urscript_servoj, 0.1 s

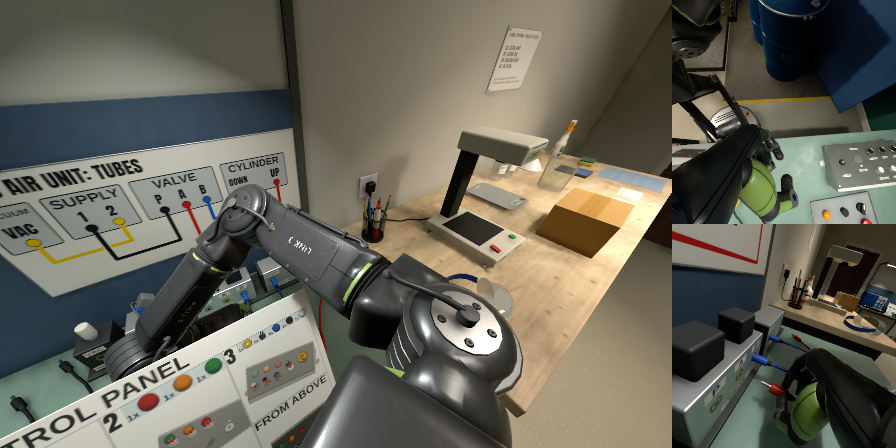R joints 94 10 -127 91 -94 106 19, 452 -190 40, 27 -33 -90, -39 -90 20, 2, tips 18 33 107, 19 57 108, 7 45 63, -10 42 56, -22 42 51. L joints 150 41 -128 109 119 -104 -123, 399 301 352, 56 39 -73, 82 -13 56, 12, tips 18 -28 106, 17 -66 108, 7 -44 74, -10 -40 66, -21 -39 60. Torso joints 442. Base. Head -56 36. Camera 72 -71 577, 45 -67 -59, -83 -56 0
servoj([1.6426, 0.1719, -2.2125, 1.5829, -1.6491, 1.8566, 0.3310]) # right
rq_move(249) # right
set_thumb([0.018, 0.033, 0.107]) # right
set_index([0.019, 0.057, 0.108]) # right
set_middle([0.007, 0.045, 0.063]) # right
set_ring([-0.010, 0.042, 0.056]) # right
set_little([-0.022, 0.042, 0.051]) # right
servoj([2.6100, 0.7120, -2.2340, 1.8996, 2.0701, -1.8234, -2.1391]) # left
rq_move(224) # left
set_thumb([0.018, -0.028, 0.106]) # left
set_index([0.017, -0.066, 0.108]) # left
set_middle([0.007, -0.044, 0.074]) # left
set_ring([-0.010, -0.040, 0.066]) # left
set_little([-0.021, -0.039, 0.060]) # left
set_torso([0.442])
set_base([0.000, 0.000, 0.0000])
set_head([-0.9818, 0.6341])

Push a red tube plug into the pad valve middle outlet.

servoj([1.6435, 0.1746, -2.2137, 1.5808, -1.6508, 1.8553, 0.3268]) # right
rq_move(254) # right
set_thumb([0.020, 0.054, 0.094]) # right
set_index([0.023, 0.038, 0.094]) # right
set_ring([-0.011, 0.042, 0.056]) # right
set_little([-0.022, 0.042, 0.050]) # right
rq_move(223) # left
set_index([0.017, -0.067, 0.107]) # left
set_middle([0.007, -0.044, 0.073]) # left
set_ring([-0.010, -0.041, 0.065]) # left
set_base([0.000, 0.000, -0.0001])
set_head([-0.9796, 0.6343])
